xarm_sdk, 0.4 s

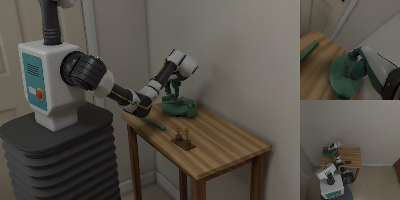R 592 -39 99, 4 13 -99, 25 96 13, 44, tips 15 17 125, 23 76 126, 6 77 125, -10 40 66, -21 39 60. Base. Camera -667 -1219 810, 63 67 -39, 71 -70 -6
arm.set_servo_cartesian([592.3, -39.5, 99.0, 172.5, 0.4, 165.4])
arm.set_gripper_position(391)
arm.move_thumb(15.4, 17.2, 124.6)
arm.move_index(23.5, 76.1, 125.7)
arm.move_middle(6.4, 76.5, 125.2)
arm.move_ring(-9.9, 40.2, 66.0)
arm.move_little(-21.4, 39.4, 59.6)
base.move(0.0, 0.0, 0.0)

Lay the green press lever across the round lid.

arm.set_servo_cartesian([589.5, -39.6, 98.9, 172.5, 0.1, 165.5])
arm.set_gripper_position(392)
arm.move_thumb(15.4, 17.3, 124.6)
arm.move_index(23.5, 76.0, 125.7)
arm.move_middle(6.3, 76.3, 125.2)
arm.move_ring(-9.9, 41.0, 66.1)
arm.move_little(-21.2, 39.4, 59.7)
base.move(-0.1, -0.1, 0.0)
